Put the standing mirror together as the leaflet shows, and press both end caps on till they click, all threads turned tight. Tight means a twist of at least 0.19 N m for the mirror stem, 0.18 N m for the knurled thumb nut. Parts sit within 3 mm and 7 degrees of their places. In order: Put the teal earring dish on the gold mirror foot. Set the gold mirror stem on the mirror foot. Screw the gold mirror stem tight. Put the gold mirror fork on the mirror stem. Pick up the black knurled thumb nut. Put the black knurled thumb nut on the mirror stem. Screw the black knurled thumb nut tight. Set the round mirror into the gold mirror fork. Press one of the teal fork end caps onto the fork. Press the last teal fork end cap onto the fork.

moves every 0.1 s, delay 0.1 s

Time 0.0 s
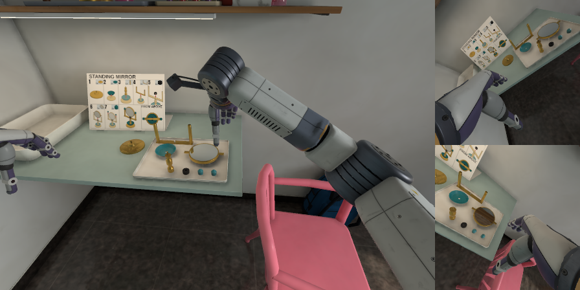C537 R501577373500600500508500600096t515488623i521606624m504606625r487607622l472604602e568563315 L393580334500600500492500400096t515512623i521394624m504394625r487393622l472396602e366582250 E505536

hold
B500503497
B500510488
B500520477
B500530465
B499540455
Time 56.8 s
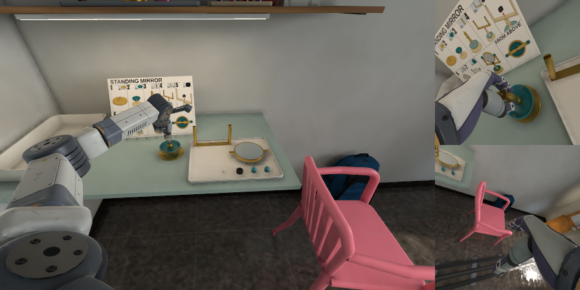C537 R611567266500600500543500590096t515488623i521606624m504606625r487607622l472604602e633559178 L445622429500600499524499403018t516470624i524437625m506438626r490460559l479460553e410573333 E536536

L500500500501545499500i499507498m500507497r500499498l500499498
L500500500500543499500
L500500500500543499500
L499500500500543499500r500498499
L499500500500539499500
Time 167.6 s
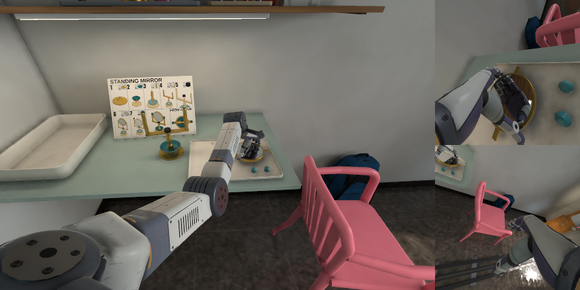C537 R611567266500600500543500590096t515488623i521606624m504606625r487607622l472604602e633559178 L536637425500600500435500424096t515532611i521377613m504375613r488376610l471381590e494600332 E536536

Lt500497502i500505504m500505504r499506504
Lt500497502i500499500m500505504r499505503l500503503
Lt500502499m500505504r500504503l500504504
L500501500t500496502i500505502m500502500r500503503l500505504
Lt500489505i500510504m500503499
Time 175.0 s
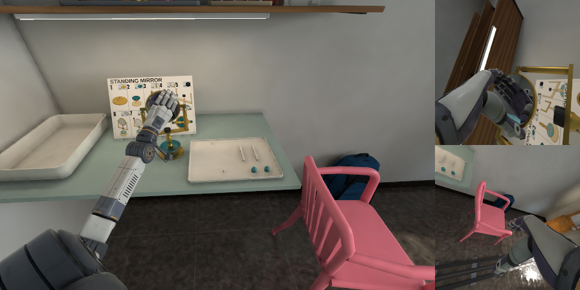C537 R611567266500600500543500590096t515488623i521606624m504606625r487607622l472604602e633559178 L446586430476501597430570482096t517526616i522381616m504381619r488386618l472390598e420624302 E536536

L500503500
L500504500
L500504499
L500505500
L500505500
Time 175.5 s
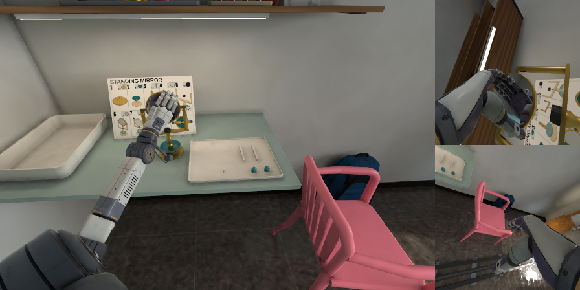C537 R611567266500600500543500590096t515488623i521606624m504606625r487607622l472604602e633559178 L446587430476500597430570483096t517526616i522381616m504381619r488385618l472390598e419624302 E536536

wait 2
L500502500
L500499500
L500496500
L500495500
L500495499500501500500
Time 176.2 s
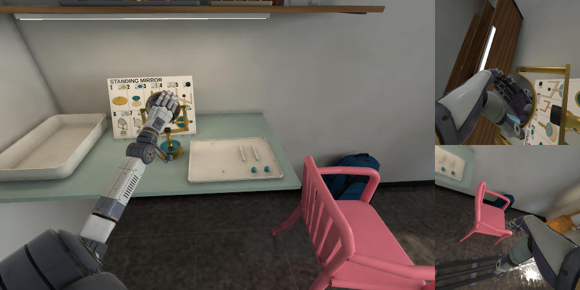C537 R611567266500600500543500590096t515488623i521606624m504606625r487607622l472604602e633559178 L446587430476501597430570482096t517526616i522381616m504381619r488385618l472390598e420624302 E536536

L500496498500502500500
L500499498
L500501499
L500503500
L500504500
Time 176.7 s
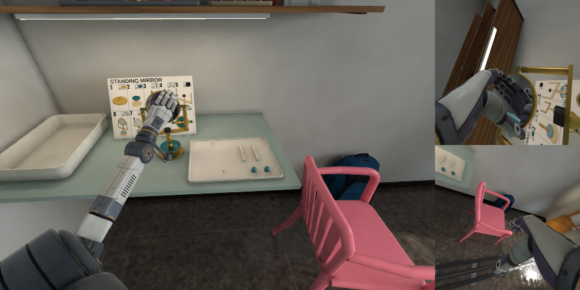C537 R611567266500600500543500590096t515488623i521606624m504606625r487607622l472604602e633559178 L446586429478501597430570483096t517526616i522381616m504381619r488386618l472390598e418623302 E536536

L500505500
L500505499
hold
L500505500
hold
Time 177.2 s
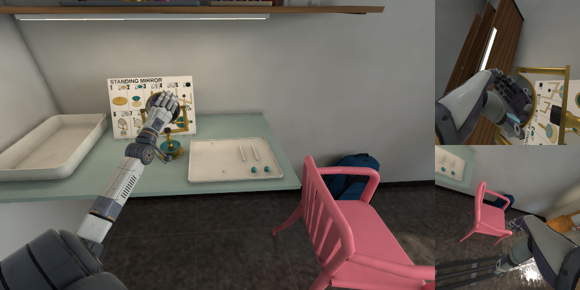C536 R611567266500600500543500590096t515488623i521606624m504606625r487607622l472604602e633559179 L446587429478500597430570484096t516526616i521381616m504381619r488385618l472390598e417623302 E536536

hold
L499502501
L499499501
L500497500
L500495500
L500495500500498500500
L501496500501497500500
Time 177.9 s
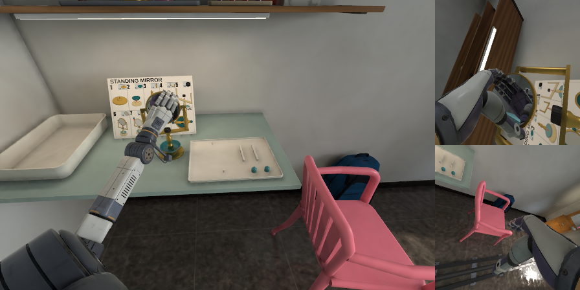C537 R611567266500600500543500590096t515488623i521606624m504606625r487607622l472604602e633559178 L446586429478501597430570483096t517526616i522381616m504381619r488386618l472390598e418623302 E536536

L501499499500497500500
L501501500i498514506m501512503r502509503
L500503500
L499504500501500500500
L499505499
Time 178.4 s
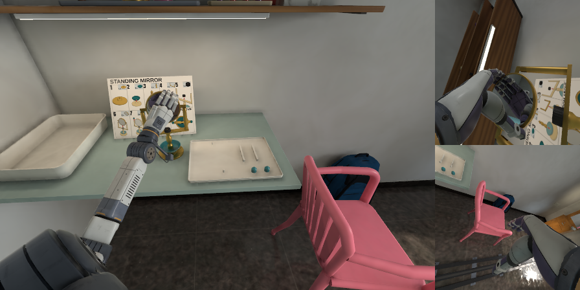C537 R611567266500600500543500590096t515488623i521606624m504606625r487607622l472604602e633559178 L446586429474501597431570481096t517526616i522381616m505381619r488386618l472390598e422625302 E536536

L500505499
L501504500
hold
hold
Lt500492503i497514505m500513503r502510504
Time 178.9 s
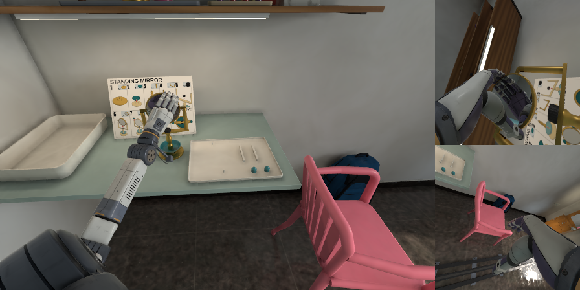C537 R611567266500600500543500590096t515488623i521606624m504606625r487607622l472604602e633559178 L446588429474500597430569481096t514526616i522381617m505381619r488385617l472390598e421625302 E536536

hold
L500499500
L500497500t501491503i496514505r502509503
L500494500
L500494500
L500494499
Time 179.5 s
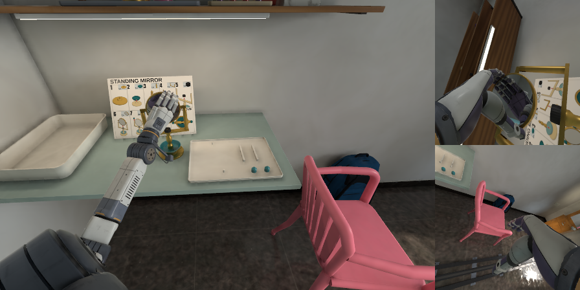C537 R611567266500600500543500590096t515488623i521606624m504606625r487607622l472604602e633559178 L446586429474500597430569481096t518526616i521381616m504381619r488385618l472390598e422625302 E536536

L500496497500502499500
L500498496
L500500497t493491503i498515506r502507502
L500502499
L501503500
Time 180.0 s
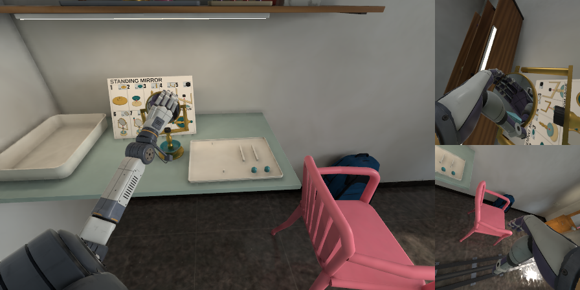C537 R611567266500600500543500590096t515488623i521606624m504606625r487607622l472604602e633559178 L446586428476501597431570482096t520526616i521381616m504381619r488386618l472390598e420625301 E536536

L500505500t492491503
L500506500
L500505500i498515506m501512503r503509503
hold
hold
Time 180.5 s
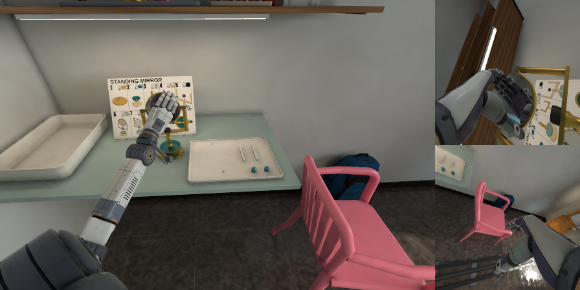C536 R611567266500600500543500590096t515488623i521606624m504606625r487607622l472604602e633559179 L446587429476500597431570483096t516525616i521380616m504381619r488385618l472390598e420624301 E536536

L500501500
L500498500
L500496500
L499495501
L499495503
L498496506
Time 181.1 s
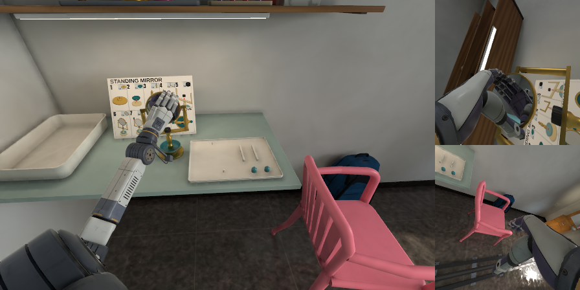C537 R611567266500600500543500590096t515488623i521606624m504606625r487607622l472604602e633559178 L446586428476501597431570482096t517526616i522381616m505381619r488385618l472390598e420625301 E536536

L499499505
L500501502
L500503500
L500504499
L500505500
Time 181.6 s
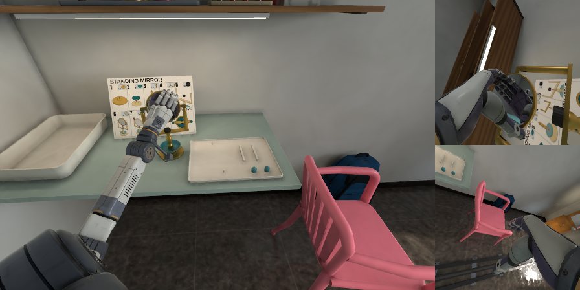C537 R611567266500600500543500590096t515488623i521606624m504606625r487607622l472604602e633559178 L446586430476501597431570482096t517526616i522381616m505381619r488385618l472390598e420624302 E536536

L500505500
hold
hold
L500500500500500501500
hold
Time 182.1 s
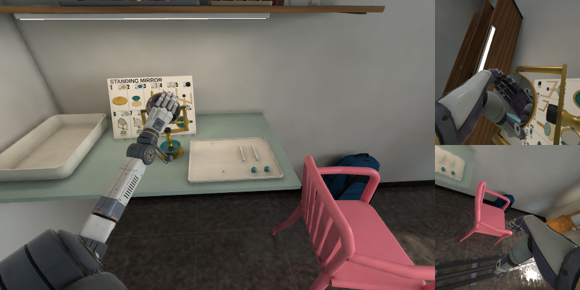C537 R611567266500600500543500590096t515488623i521606624m504606625r487607622l472604602e633559178 L446588430476501597431570482096t517526616i522381616m505381619r488385618l472390598e420624302 E536536

hold
L500504500
L500508500
L500510500e496498498
L500510500
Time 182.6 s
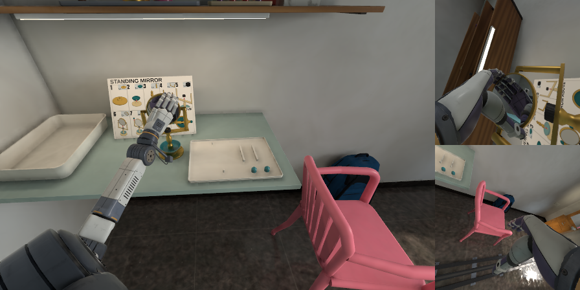C537 R611567266500600500543500590096t515488623i521606624m504606625r487607622l472604602e633559178 L446589430476500597431570483096t517526616i521381616m504381619r488385618l472390598e419623302 E536536

L500509500
hold
hold
hold
hold
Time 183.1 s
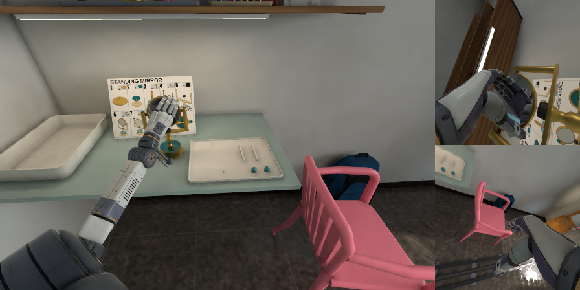C537 R611567266500600500543500590096t515488623i521606624m504606625r487607622l472604602e633559178 L446592430476500597431570483096t518526616i521381616m504381619r487386618l472390598e418623302 E536536

Lt499496502i500508503m501506501r501504501
Lt499500500i500500501m500500501r500500501
Lt501502498i500498498m500498498r500498499l500498498
Lt499504497i500496497m500496497r501496497l500496497
Lt498507494i500490491m500492492r501488490l499490491
Lt495509491i500492493m500491492r500490491l498488488
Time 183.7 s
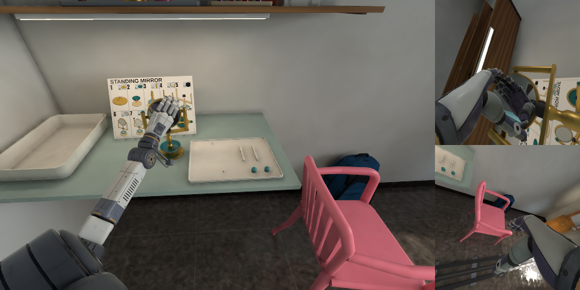C537 R611567266500600500543500590096t515488623i521606624m504606625r487607622l472604602e633559178 L446592430476500597430570483096t519530614i521377614m504378617r488382616l471386596e418623301 E536536

Lt497505494m500494494r500494494
Li500500499r500495495l499496495
Ll499498497
hold
hold
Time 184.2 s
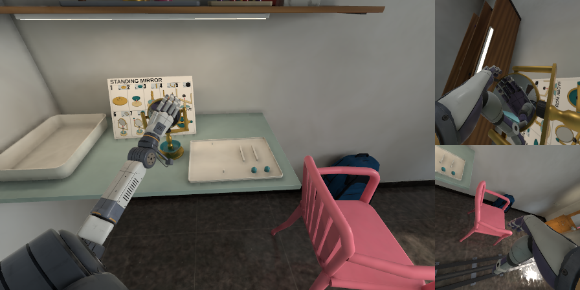C537 R611567266500600500543500590096t515488623i521606624m504606625r487607622l472604602e633559178 L446592430476500597430569482096t516536607i521371608m504370609r488370605l470378587e418623301 E536536

hold
L501500495
L503500487
L506499480
L508498477498501500500
L513497475494504502500
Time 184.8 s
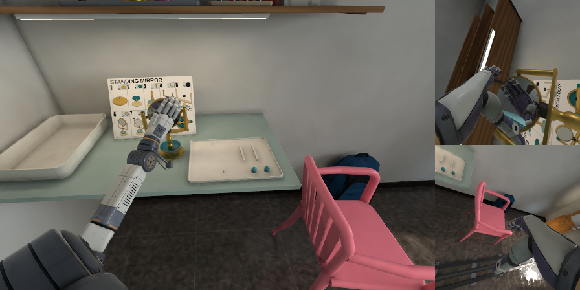C537 R611567266500600500543500590096t515488623i521606624m504606625r487607622l472604602e633559178 L447592425476501597430569482096t516536607i521371608m504370609r488370605l470378587e419626298 E536536

L520494472489509504500
L522492473488510504500
L520493477488509504500
L514496485492507503500
L507498493
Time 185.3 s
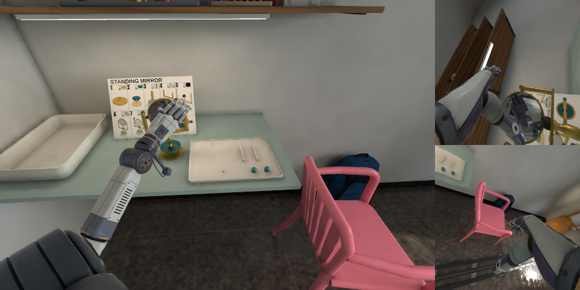C536 R611567266500600500543500590096t515488623i521606624m504606625r487607622l472604602e633559178 L457590413488517598424562480096t516536607i521371608m504370609r488370605l470378587e418628291 E536536

L501500498499501500500
L500500500
hold
hold
hold
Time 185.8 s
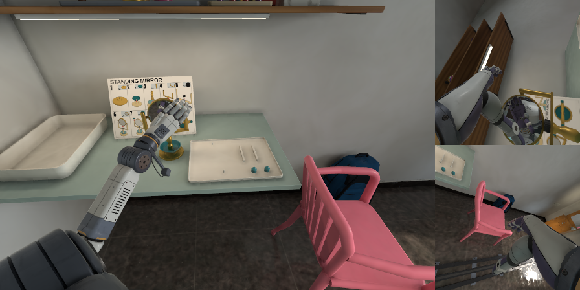C537 R611567266500600500543500590096t515488623i521606624m504606625r487607622l472604602e633559178 L458589411490519598423561481096t516536607i521371608m504370609r488370605l470378587e416627290 E536536

Lt499497503i501503504m501502501r500502501
Lt502491508i502511510m501507506r499519507l500505505
Lt500484513i502514512m502515512r500565503l503539518
Lt499481512i502518511m502517512r501580476l507573502
Lt501485508i501511506m501514509r503561453l508571467
Lt501492504i501509504m501510505l506538455
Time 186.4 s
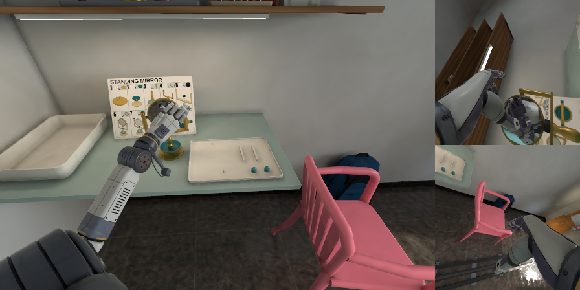C537 R611567266500600500543500590096t515488623i521606624m504606625r487607622l472604602e633559178 L458589411490519598423561481096t516521619i523385620m506384620r488435606l473423606e416627290 E536536

Lt500497501i500504502r501505482l501508473
Ll501501493
Lt499500500r500500499l501500498
L500500500499500500500t499494501i500504501m500504500l501500497
L499490504494498500500t499482502i500512501m500512500e519507511
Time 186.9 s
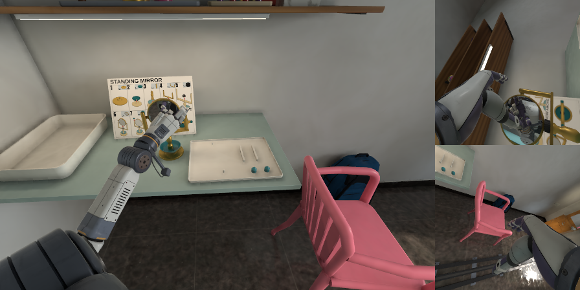C537 R611567266500600500543500590096t515488623i521606624m504606625r487607622l472604602e633559178 L458589411490519598423561480096t515513623i524394624m507394625r490460567l479461562e416627290 E536536

L497477508488494501500t500484501i500514501m500512500e536509527
L496463512479489501500t500488500i500512500m500512500e535495550
L493454516472485500500t500489500i500511500m500512500e524472570
L489457517469482496500t500487500i500511500m500512500e518457575
L488468517469480492500t500493500i500511500m500512500
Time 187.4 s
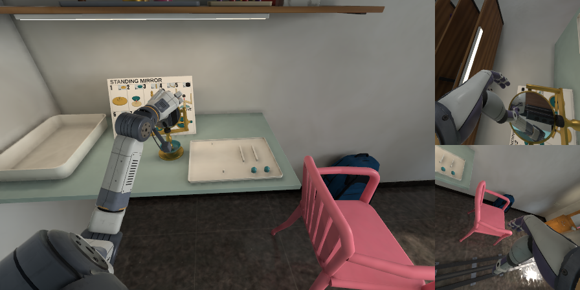C537 R611567266500600500543500590096t515488623i521606624m504606625r487607622l472604602e633559178 L455575417476547585429550451061t515490625i524415626m507413625r490460567l479461560e427624308 E536536

L489482516470480488500t500496500i500505500m500505500
L489490517472479485500t500498500i500505500m500505500
L489496517474479484500t500497500m500504500
L489497517475479483500m500503500r500500499
L489497517478478480500
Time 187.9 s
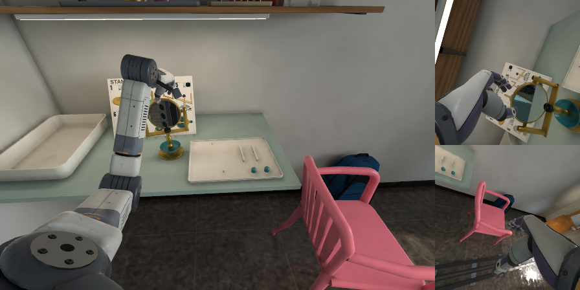C537 R611567266500600500543500590096t515488623i521606624m504606625r487607622l472604602e633559178 L449570423470586541464529412043t515483625i524424626m507424625r490460566l479461560e437602335 E536536

L488498516481477478500
L489499515485477477500
L489499514487477476500
L490499511490481480500
L492500508493485485500
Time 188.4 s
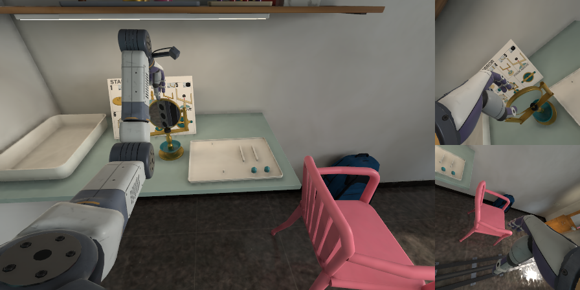C537 R611567266500600500543500590096t515488623i521606624m504606625r487607622l472604602e633559178 L445570430500600506508506401042t515482625i524425626m507424625r490460566l479461560e447584346 E536536

L495500505496491492500
hold
L500500500
hold
hold
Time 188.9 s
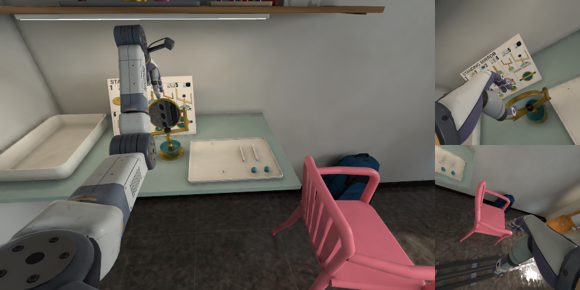C537 R611567266500600500543500590096t515488623i521606624m504606625r487607622l472604602e633559178 L443570431510600501519499402042t515482625i524425626m507424625r490460566l479461560e448578348 E536536

L500507500501500499500
L500514500
L501517500
L501515500
L501514500
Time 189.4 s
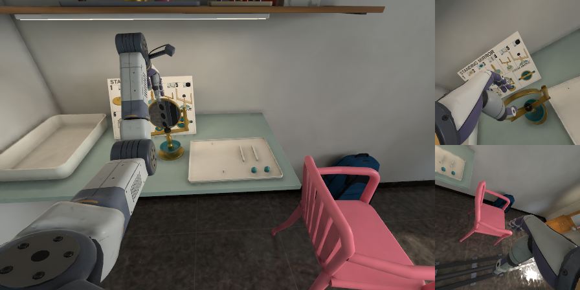C537 R611567266500600500543500590096t515488623i521606624m504606625r487607622l472604602e633559178 L443575431510599502519500402042t515482625i524425626m507424625r490460566l479461560e448582347 E536536

L501513500
L501508500
L501503501
hold
hold
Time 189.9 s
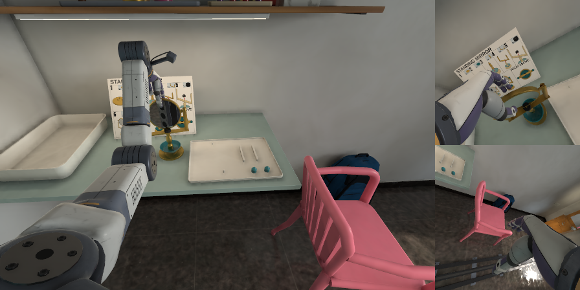C537 R611567266500600500543500590096t515488623i521606624m504606625r487607622l472604602e633559178 L444579431510599502519500402042t515482625i524425626m507424625r490460566l479461560e448586346 E536536

hold
Lt500495500i500506500m500505500
hold
Li500506500m500505500
Lt500496500i500506500m500505500
Lt500496500i500506500m500505500
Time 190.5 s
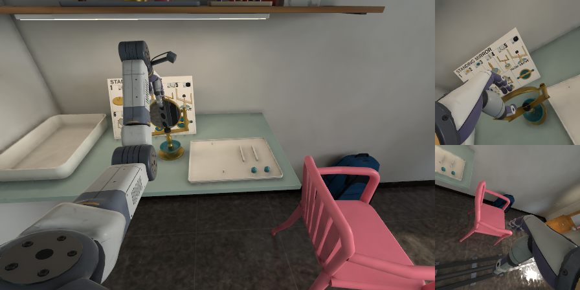C537 R611567266500600500543500590096t515488623i521606624m504606625r487607622l472604602e633559178 L444579431510599502519500402032t515477625i524431626m507430625r490460566l479461560e448586346 E536536

Lt500495500i500506500m500505500
Lt500495500i500506500m500505500
Lt500495500i500506500m500505500
Lt500495500i500506500m500505500
Lt500495500i500507500m500505500
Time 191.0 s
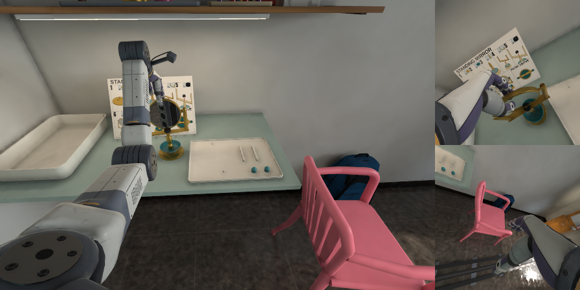C537 R611567266500600500543500590096t515488623i521606624m504606625r487607622l472604602e633559178 L444579431510599502519500402017t515471625i524440626m507437625r490460566l479461560e448586346 E536536

Lt500495500i500502500m500505500
Lt500500499i500501499m500505500
Lm500503500
Lt501486496i498510497m499505497r500500499l500500499
Lt502475492i497515495m499509495r500500497l500500497
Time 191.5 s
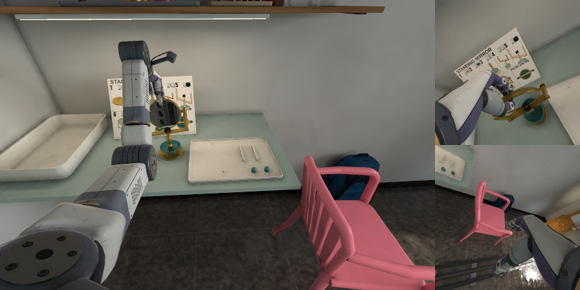C537 R611567266500600500543500590096t515488623i521606624m504606625r487607622l472604602e633559178 L444579431510599502519500402012t515470624i524443626m507443626r490460566l479461560e448586346 E536536

L500500499t503468488i496517494m499512493
Li496517493r500500497l501500497
Lm499513493r500500497
Lt503471488l501499498
Lr500500497l500499498
hold
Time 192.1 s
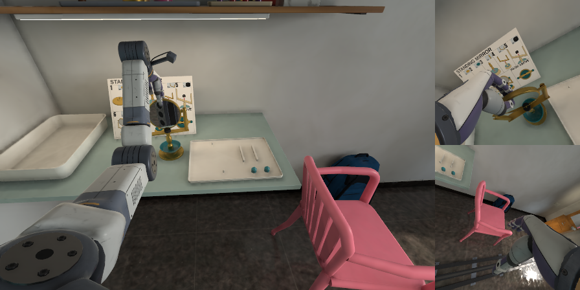C537 R611567266500600500543500590096t515488623i521606624m504606625r487607622l472604602e633559178 L444579431510599502519500402008t515467625i523444626m506443625r490460561l479461556e448586346 E536536

Lr500499497l500500498
L500499501498500501500
L501497503497500501500r500499498l500499498
L502495503497500503500
L503492501498501505500
L504491500499501507500r500499499l500499499
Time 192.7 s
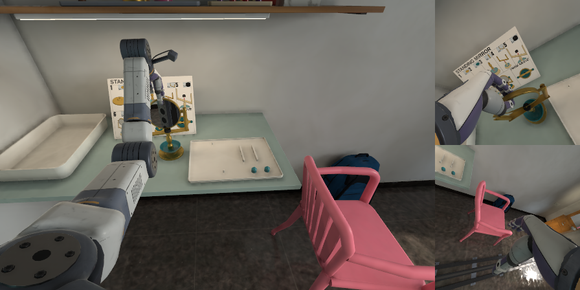C537 R611567266500600500543500590096t515488623i521606624m504606625r487607622l472604602e633559178 L444578432509600499519497402008t515467625i523444626m506444625r490459557l478459552e448583346 E536536

L505490501499500507500
L505491501499500507500
L505492500499500507500r499498499
L504493500499500506500
L503494500499499504500
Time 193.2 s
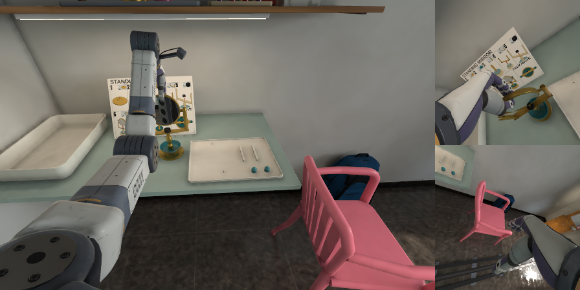C537 R611567266500600500543500590096t515488623i521606624m504606625r487607622l472604602e633559178 L446575432497600497519497402008t515467625i523444626m506444625r490458556l478458551e450579348 E536536

L502496498499498503500
L501498497500496501500
L501499497500496500500
L501499497500496500500
hold
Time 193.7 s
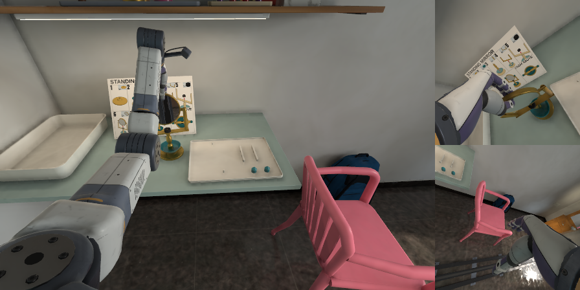C537 R611567266500600500543500590096t515488623i521606624m504606625r487607622l472604602e633559178 L447573431493600496524497403008t515467625i523444626m506444625r490457555l478458551e451578348 E536536

hold
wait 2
L500499499500499500500
L499500499500499499500
hold
L499500499501500498500
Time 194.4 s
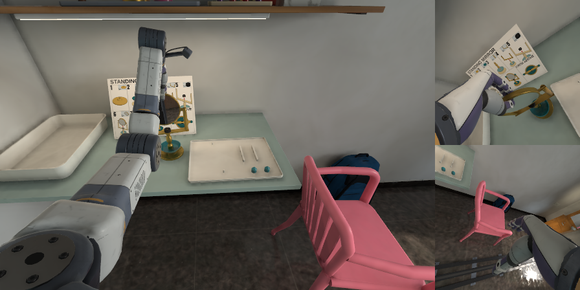C537 R611567266500600500543500590096t515488623i521606624m504606625r487607622l472604602e633559178 L447573431493600495526497404008t515467625i523444626m506444625r490457555l478458551e452578348 E536536

L498501499501500497500
L498501499501500497500
L497501499501500497500
L498501499501500497500
hold
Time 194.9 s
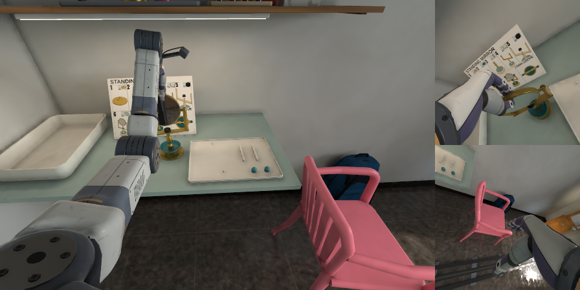C537 R611567266500600500543500590096t515488623i521606624m504606625r487607622l472604602e633559178 L446574431497600497526498404008t515467625i523444626m506444625r490457555l478458551e451580348 E536536

L500500500500500499500
hold
hold
L500499499
L500500499
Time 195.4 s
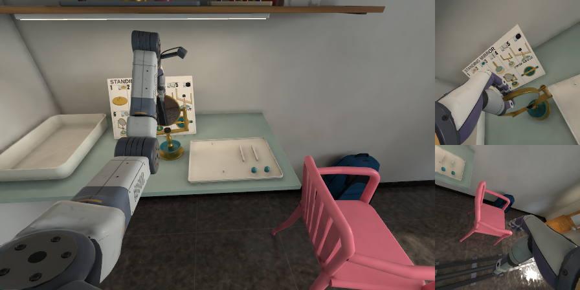C537 R611567266500600500543500590096t515488623i521606624m504606625r487607622l472604602e633559178 L446575431499600497526497404008t515467625i523444626m506444625r490457555l478458551e450580347 E536536

L500501499500500499500
L500503500
L500504500500500499500
L500504500500500499500
L500503499
